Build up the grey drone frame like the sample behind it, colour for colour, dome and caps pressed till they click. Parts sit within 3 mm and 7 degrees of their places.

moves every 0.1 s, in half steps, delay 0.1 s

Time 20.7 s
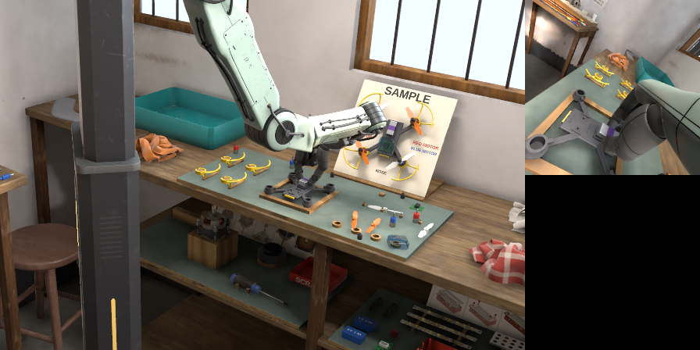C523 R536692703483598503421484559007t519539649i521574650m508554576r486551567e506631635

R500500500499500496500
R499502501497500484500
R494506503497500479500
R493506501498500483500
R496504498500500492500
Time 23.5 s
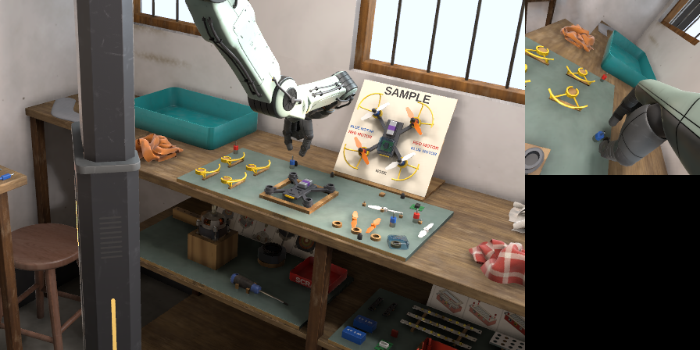C523 R531686749495600503435494576017t520531649i520582650m508552589r486548579e507617659

hold
hold
hold
hold
R496518496t500503500i500497500
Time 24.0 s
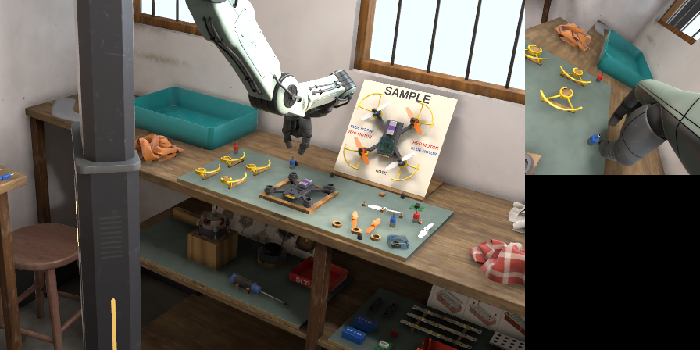C523 R531686750496600505435494576017t520531649i520582650m508552589r486548579e507617659

R492536491t500504499i500495499
R492540491t500501500i500498500
R497536494501500499500t500501500i500497500
R500526497t500505499i501494499m500500498r500500499
R499516499t500499500i500499500m500500501r500500501
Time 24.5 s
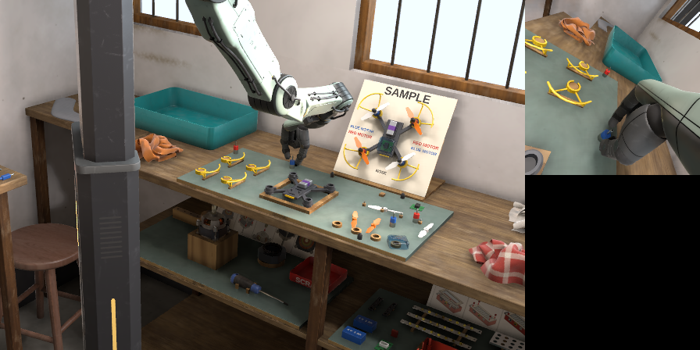C523 R530695749496600505435494576013t520533648i521578650m508552589r486548579e507618659

Rt500499500i500502500m500500501
Rr500500501
hold
hold
Rt500503500i500496500
Rt500504500i500495500
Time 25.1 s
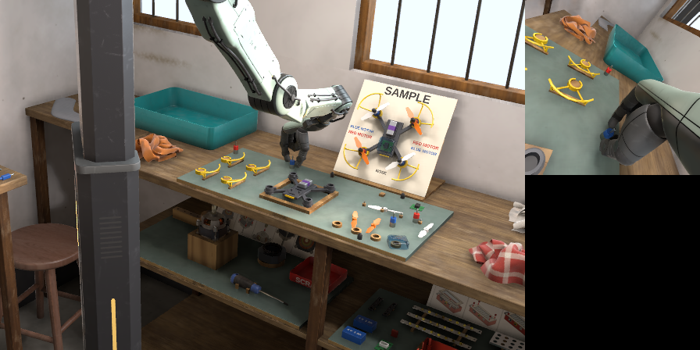C523 R529696748496600505435494576013t520534648i521578650m508553590r486548580e507618659

Ri500495500
Rt500503500i501495500
Rt500503500i501495500
Rt500503500i501495500
Rt500503500i500496500
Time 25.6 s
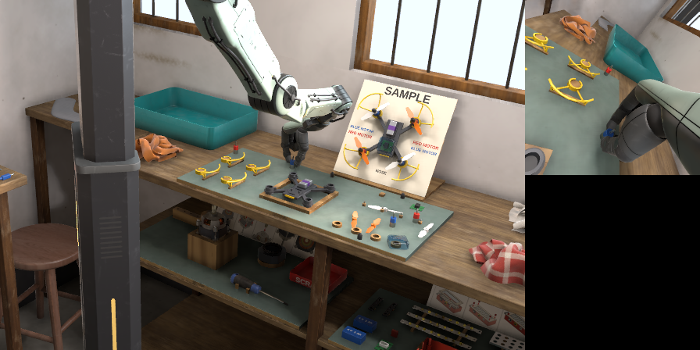C523 R529696748496600505435494576005t520538648i522571650m508553590r486548580e507618659

Ri500496499m500500499r500500499
Rt500508498i501490497m500500497r500500497
Rt501514495i503485494m500499496r500500496
R502492496t502516495i503485494m500500496
R501474489t502517495i503483494m500500496r500500496
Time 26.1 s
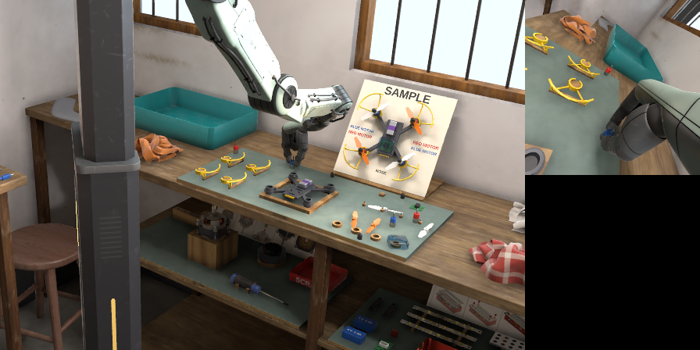C523 R530696748496600505435494576002t520540648i522568650m508552586r486548576e506618658

R498458474m500500496
R498452459m500500496r500500497
R497452446m500500496r500501497
R496464430
R496482418500500503500m500500496r500501497
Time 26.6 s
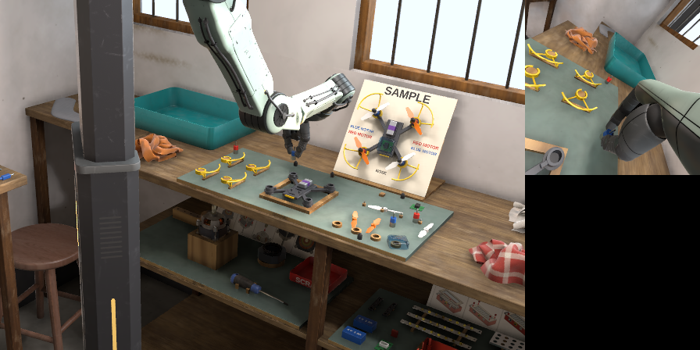C523 R529684736497600506436494576002t520540648i522568650m508553580r486549572e500628646

R496500418
R496510428m500501497r500501497
R498516450
R498520474
R498514491m500501499r500502499
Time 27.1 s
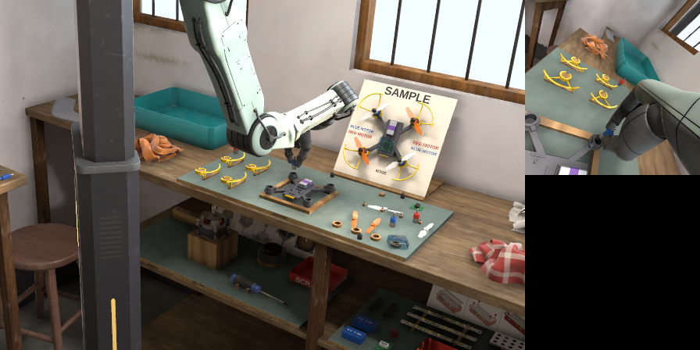C523 R528685720496600506436492576002t520540648i522568650m508554577r486550568e495635635

R501506499
hold
R500500500
hold
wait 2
R500502500499500499500
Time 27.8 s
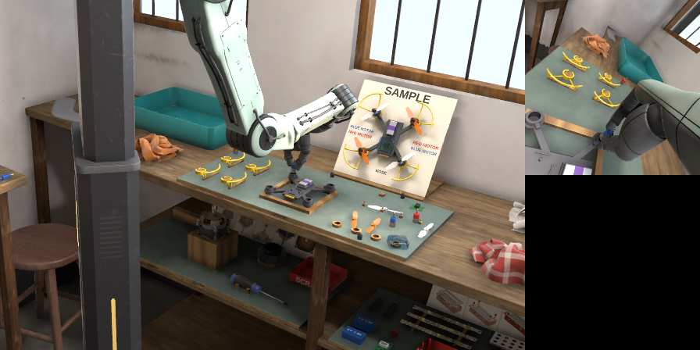C523 R528687719495600506436493576003t520540648i522568650m508554576r486552567e495635634

R500504503494500497500
R500506506493500495500
R498506504
R499508501
R500510500
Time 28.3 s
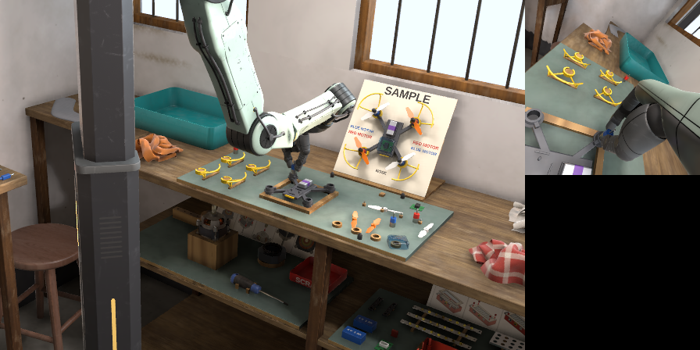C523 R528688720498600502436497576003t520540648i522568650m508554576r486552567e495634635

R500510500
R500508500
R500508500
R500510500
R499508499
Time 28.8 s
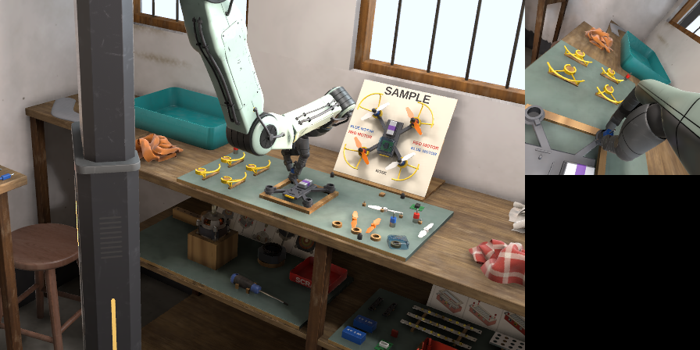C523 R528692720498600502435497576003t520540648i522568650m508554576r486552567e495634635

R499504499
hold
hold
R500500500t501510498i501490497
R500498500t500502500i500498500
Rt500499500i500501500
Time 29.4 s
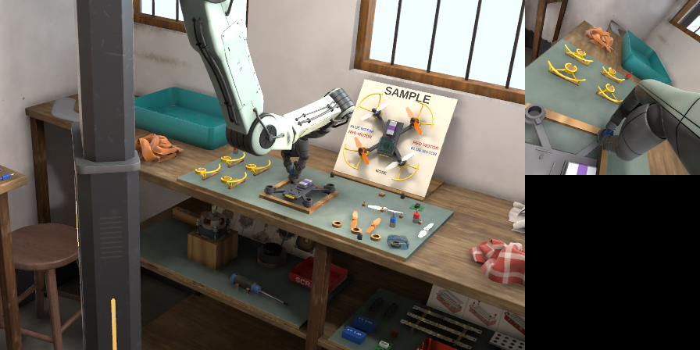C523 R528692720498600502435497576003t520540648i522569650m508554576r486552567e495634635

hold
Rt500499499i500500499
R500496500i500501500
R500482500t500496500i499504500
R500466503t500493500i499510499m500501504r500498505
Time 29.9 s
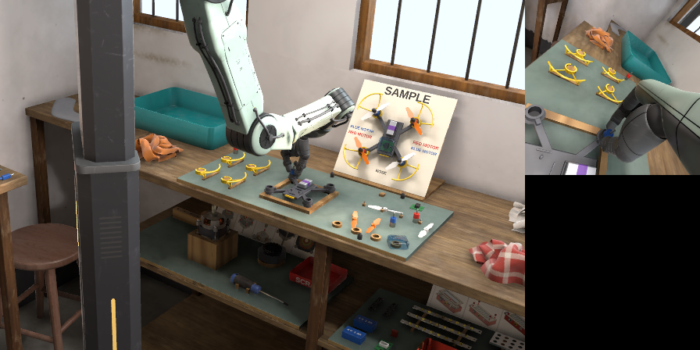C523 R528691720498600502435497576006t519537648i522571650m508554576r486552567e495635635

R491452514500502500500i499508499m500498508r500499506
R477446531500504500500t500498500i499505500m500496507r500499506
R459462556501508501500t500501500m500498507r500499506
R442484576501510501500t500502500m500501504r500499505
R435496589501512501500m500502504r500498505
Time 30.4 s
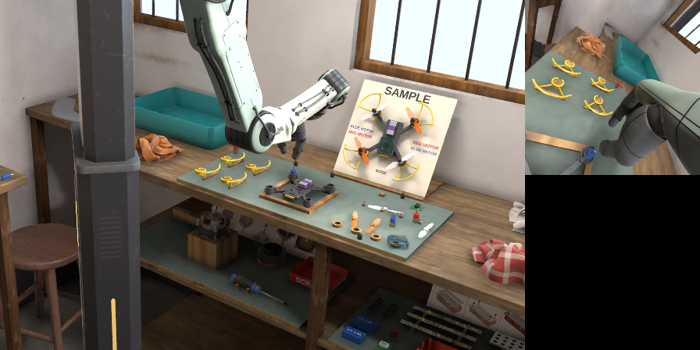C523 R523680727498600503438496579014t519532648i520580650m508551584r486550574e494634638

R432500594501514501500m500500503
R430500596503514500500m500500502
R429500597503512500500m500500502
R429500597504512502500
R432502594506514500500
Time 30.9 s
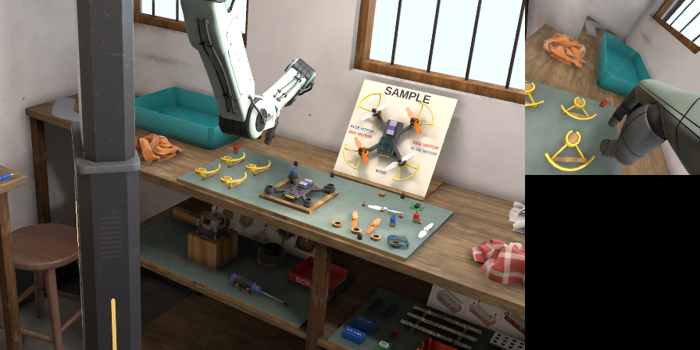C523 R502680756497600503449496586014t519533648i520579650m508553589r486548579e488628654

R436514585504514499500
R446526571503510500500
R464528546503506500500
R483524523
R495516507503502500500
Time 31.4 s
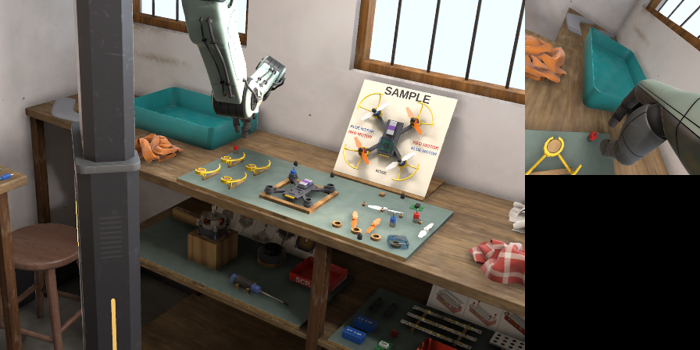C523 R488685774498600504457495590014t519533648i520579650m508553589r486548579e484622665

hold
R500502500
hold
hold
hold
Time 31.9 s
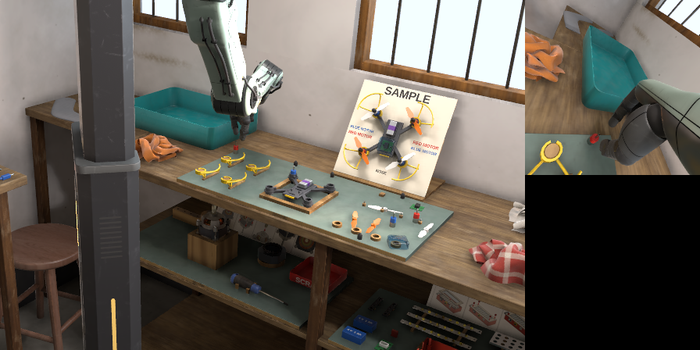C523 R488686775498600505457494590014t519533648i520579650m508553589r486548579e483622665

hold
R495516494
R488534492
R489540494
R494536497
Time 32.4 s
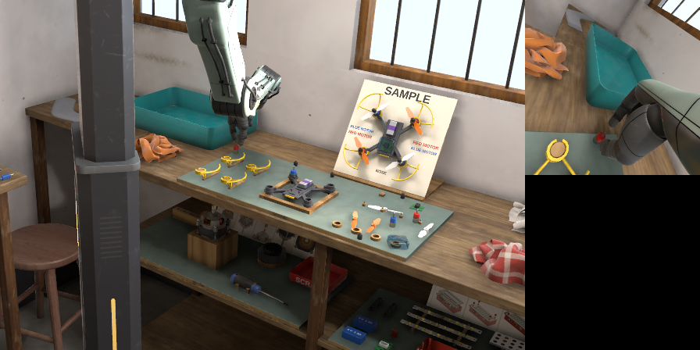C523 R486692774497600505457494590014t519533648i520579650m508553589r486548579e483623664

R499526499
R500514500
R500504500
hold
hold
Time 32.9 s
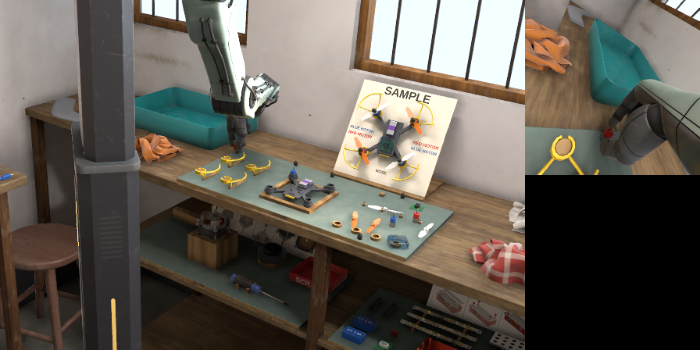C523 R486696774498600505457494590014t519533648i520579650m508553589r486548579e483622665

hold
Rt500502501i500496500
Rt500504501i501494500
Rt500504500i501494500
Rt500506500i501494500
Rt500506500i500494500
